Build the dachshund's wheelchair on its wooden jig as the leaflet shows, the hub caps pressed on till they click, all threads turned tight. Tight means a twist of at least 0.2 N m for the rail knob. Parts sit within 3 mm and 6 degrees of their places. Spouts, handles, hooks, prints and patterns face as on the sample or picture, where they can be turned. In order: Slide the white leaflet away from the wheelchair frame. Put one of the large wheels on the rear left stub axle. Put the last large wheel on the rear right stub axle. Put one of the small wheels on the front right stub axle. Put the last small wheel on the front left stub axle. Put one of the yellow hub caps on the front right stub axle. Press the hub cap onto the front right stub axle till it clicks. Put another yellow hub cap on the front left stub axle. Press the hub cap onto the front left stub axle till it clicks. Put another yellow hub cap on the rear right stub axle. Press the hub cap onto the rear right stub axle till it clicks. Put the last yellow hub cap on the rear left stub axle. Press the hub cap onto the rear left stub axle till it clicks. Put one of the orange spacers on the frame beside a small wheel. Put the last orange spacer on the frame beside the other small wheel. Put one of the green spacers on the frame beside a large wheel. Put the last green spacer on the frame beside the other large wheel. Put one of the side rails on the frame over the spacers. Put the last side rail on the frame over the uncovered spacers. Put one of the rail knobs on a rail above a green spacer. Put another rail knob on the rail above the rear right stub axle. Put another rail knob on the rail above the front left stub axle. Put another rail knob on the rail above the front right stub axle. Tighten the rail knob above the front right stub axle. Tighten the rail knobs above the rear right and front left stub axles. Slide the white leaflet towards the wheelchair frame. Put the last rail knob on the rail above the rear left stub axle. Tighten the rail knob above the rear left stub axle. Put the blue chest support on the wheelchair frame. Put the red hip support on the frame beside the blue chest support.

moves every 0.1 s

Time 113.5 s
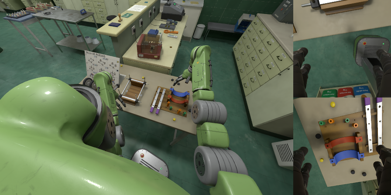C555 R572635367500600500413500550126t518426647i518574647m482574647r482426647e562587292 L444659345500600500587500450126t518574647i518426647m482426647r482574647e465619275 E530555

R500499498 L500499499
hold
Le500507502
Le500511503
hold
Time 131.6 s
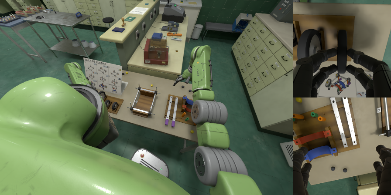C555 R572635367500600500413500550126t518426647i518574647m482574647r482426647e562587291 L380671382500600500404500528017t518516647i518483646m482484647r482517646e427600320 E530555

Lt500477488i500534482m500533481r500467481
Lt500468480i500544469m500543468r500455468
Li500543470m500542470r500457470
Lt500470481m500541471
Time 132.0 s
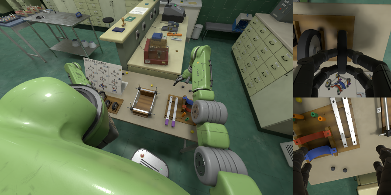C555 R572635367500600500413500550126t518426647i518574647m482574647r482426647e563587291 L380671381500600500404500528012t518514645i518486645m482486645r482514645e427600319 E530555

L501498498
Lt500471482
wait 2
L501488499
L501477499
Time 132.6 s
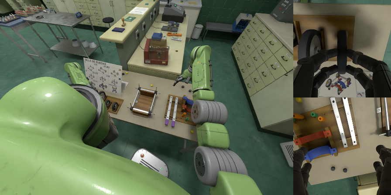C555 R572635367500600500413500550126t518426647i518574647m482574647r482426647e563587291 L381669381500600500404500528012t519513645i518486645m482486645r482514645e427599319 E530555

L503465500
L506458501499500500500e501487505
L513455506498500500500e503485510
L521458512497500500500
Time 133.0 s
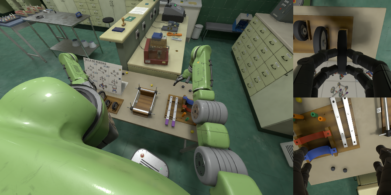C555 R572634367500600500413500550126t518426647i518574647m482574647r482426647e563586291 L383653383500600499404500528012t519513645i518486645m482486645r482514645e429594321 E530555

L531463515497500500500
L541470514497500500500
L548477511497500500500
L552485506
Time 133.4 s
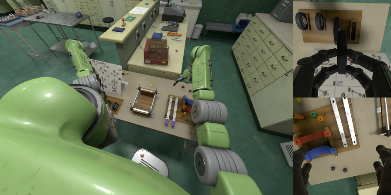C555 R572635367500600500413500550126t518426647i518574647m482574647r482426647e563587291 L400640390499600495404500528012t519513645i518486645m482486645r482514645e437587325 E530555

L554493501
L555499498499499500500
L554507497
L552513497
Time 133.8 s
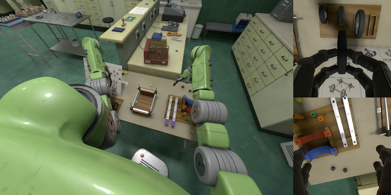C555 R572635367500600500413500550126t518426647i518574647m482574647r482426647e562587291 L423640391498600494404500527012t519513645i518486645m482486645r482514645e448591322 E530555

L550519499500500499500
L549523502
L546527507501500499500
L543529511502500499500
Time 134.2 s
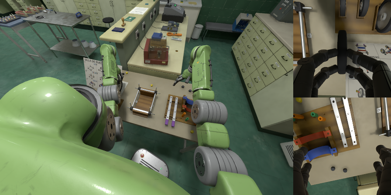C555 R571635367500600500413500550126t518426647i518574647m482574647r482426647e562587291 L444650393499600494404500527012t519513645i518486645m482486645r482514645e458600321 E530555

L540531515503500499500
L538531518504500499500
L537528519
L534523517503500499500
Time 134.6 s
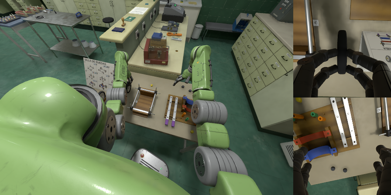C555 R571635367500600500413500550126t518426647i518574647m482574647r482426647e562587291 L462664401500600497404500527012t519513645i518486645m482486645r482514645e465608325 E530555

L527514510
L520506503
L510500499502500500500
hold
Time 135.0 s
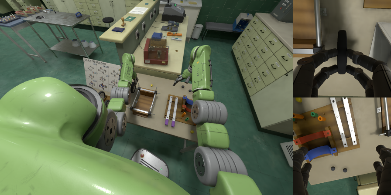C555 R571635367500600500413500550126t518426647i518574647m482574647r482426647e562587291 L470669404500600500404500527012t519513645i518486645m482486645r482514645e468609326 E530555

hold
hold
L500499499
hold
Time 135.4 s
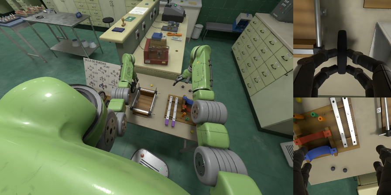C555 R571635367500600500413500550126t518426647i518574647m482574647r482426647e562587291 L470669404500600500404500527012t519513645i518486645m482486645r482514645e468610326 E530555

L501498498
L503498498500501500500
L504498497
L505498497
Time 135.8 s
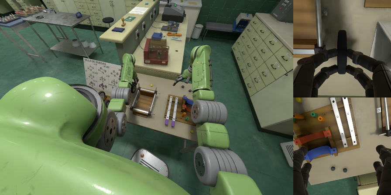C555 R571635367500600500413500550126t518426647i518574647m482574647r482426647e562587291 L471669404500600500404500528012t519513645i518486645m482486645r482514645e469610326 E530555

L506498497
L506498497
L505498497
L505498497
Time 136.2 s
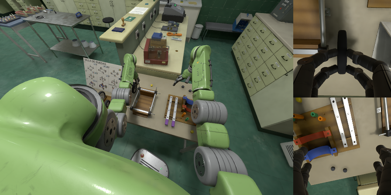C555 R571635367500600500413500550126t518426647i518574647m482574647r482426647e562587291 L473669403500600500404500528012t519513645i518486645m482486645r482514645e470610326 E530555

L505499497
L505499497
L505498497
L506498497
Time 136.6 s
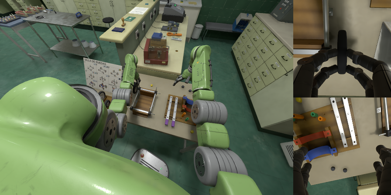C555 R571635367500600500413500550126t518426647i518574647m482574647r482426647e562587291 L476669403500600500404500528012t519513645i518486645m482486645r482514645e471610325 E530555

L506498497
L505498497
L505499497
L505499497
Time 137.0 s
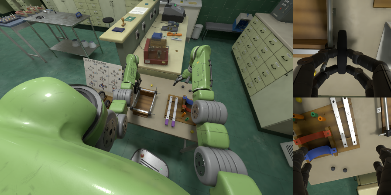C555 R571635367500600500413500550126t518426647i518574647m482574647r482426647e562587291 L478669402500600500404500528012t519513645i518486645m482486645r482514645e472611325 E530555

L505498497
L506498497
hold
L502498498
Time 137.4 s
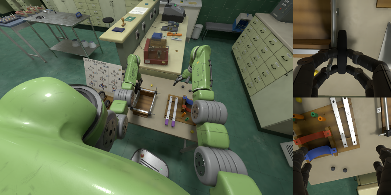C555 R571635367500600500413500550126t518426647i518574647m482574647r482426647e562587291 L480669402500600500404500528012t519513645i518486645m482486645r482514645e472611324 E530555

hold
hold
L501499498t500477488i500535479m500533480r500466480
Lt500492497i500513495m500513495r500487495
Lt500501500i500500501m500500501r500500501
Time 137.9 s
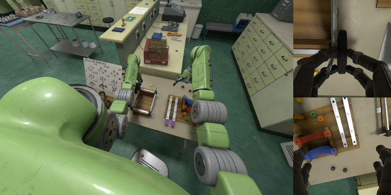C555 R571635367500600500413500550126t518426647i518574647m482574647r482426647e562587291 L480669402500600500404500528014t519515645i518485645m482485645r482515645e473611324 E530555

Lt500501500i500499500m500499500r500501500
Lt500501500i500498500m500499500r500501500
Lt500501499i500498499m500499499r500501499
Lt500501499m500498499r500501499
hold
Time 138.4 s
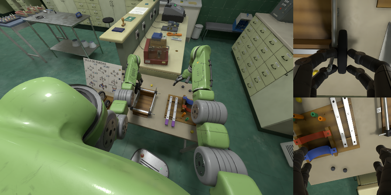C555 R571635367500600500413500550126t518426647i518574647m482574647r482426647e562587291 L480669401500600500404500528019t519517645i518482645m482483645r482518645e473611324 E530555

L500498498m500499500
L500493498
L500488498
L500487498
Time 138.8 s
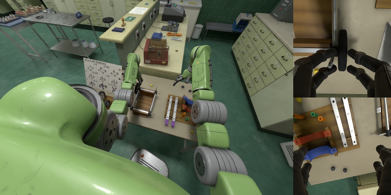C555 R571635367500600500413500550126t518426647i518574647m482574647r482426647e562587291 L480666401500600500404500528020t519518645i518482645m482482645r482518645e472610324 E530555

L500487499t500501501i500498501m500499501r500502501
L500492499t500503501m500498501
Lt500503501i500497501m500498501r500503501
Lt500502501m500498501
Lt500502501
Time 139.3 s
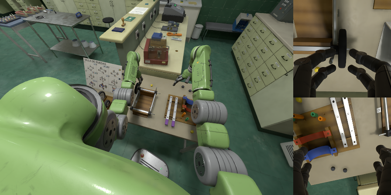C555 R571635367500600500413500550126t518426647i518574647m482574647r482426647e562587291 L480663402500600500404500528025t519520646i518480646m482480646r482520646e472609325 E530555

R502499497 L499497498t500503501i500497501m500497500r500503501
R511497495500501500500 L493494498500500501500
R521494493500503500500 L484491498499500501500i500498500
R531492492500505500500 L470490497496500502500
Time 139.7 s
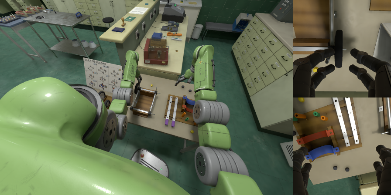C555 R576634366500600500414500552126t518426647i518574647m482574647r482426647e564586290 L476662401499600499404500528030t519523647i518477647m482477647r482523647e471608325 E530555

R536492491500505500500 L459490494493500502500m500499500
R529493492500504500500 L453492491492500503500
R519495494 L452496488492500503500
R509497496500501500500 L452499486493500503500
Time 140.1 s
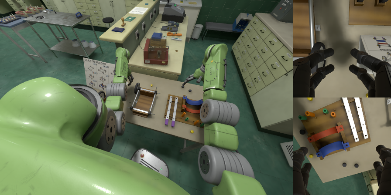C555 R588631363500600500417500556126t518426647i518574647m482574647r482426647e570584290 L457659398496599488404500528030t519523647i518477646m482477647r482523647e463602328 E530555

L451500485493500503500
R500499498 L452501485493500503500
L452502486493500503500
L452502486494500503500
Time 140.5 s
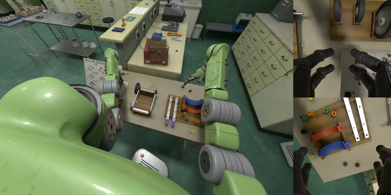C555 R589631363500600499418500557126t518426647i518574647m482574647r482426647e571584290 L435660392493597477404499528030t519523647i518477646m482476647r482523647e455598330 E530555

L452502486494500502500
L452503487495499501500
L453503488496499502500
L456503488496500502500
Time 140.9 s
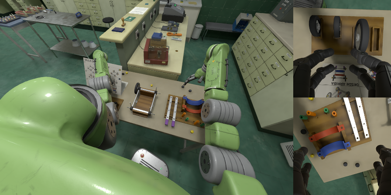C555 R589631363500600499418500557126t518426647i518574647m482574647r482426647e571584290 L414662386491595469404500527030t519523647i518477646m482476647r482523647e444594332 E530555

L461503490
Re500498502 L473503492e486502503
L486503494500500500500
L495501496
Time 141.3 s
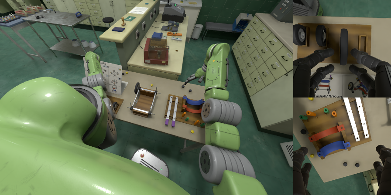C555 R589630363500600499418500557126t518426647i518574647m482574647r482426647e571583290 L402663383491594467404500527030t519523647i518477646m482476647r482523647e438593333 E530555

hold
hold
L501499498
hold
